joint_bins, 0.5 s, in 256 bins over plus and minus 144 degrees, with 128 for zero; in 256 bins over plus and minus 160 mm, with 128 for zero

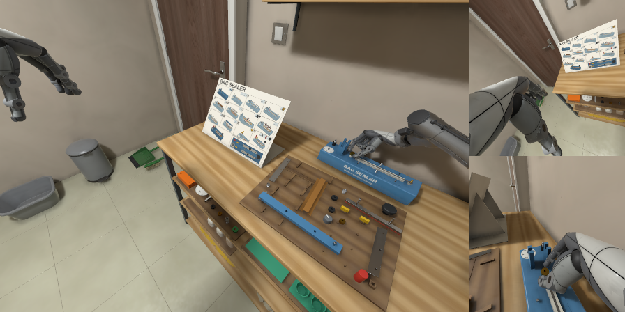R joints 53 63 -44 61 112 -53 -5, 762 -456 86, -4 52 -85, 99 13 4, 10, tips 15 32 135, 17 70 135, 7 46 79, -11 44 71. L joints 52 112 -17 131 102 -76 48, 472 399 414, 0 0 -100, -100 0 0, 104, tips 9 10 133, 25 -112 135, 6 -113 135, -11 -113 131. Torso joints 660. Base. Camera 139 5 568, 76 5 -65, 6 -100 0

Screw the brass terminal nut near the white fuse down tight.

128 128 128 128 128 128 128 8 128 132 128 128 125 128 128 128 129 128 128 128 128 128 128 128 128 128 128 255 128 128 128 128 128 128 128 128 128 128 128 128 128 128 128 128
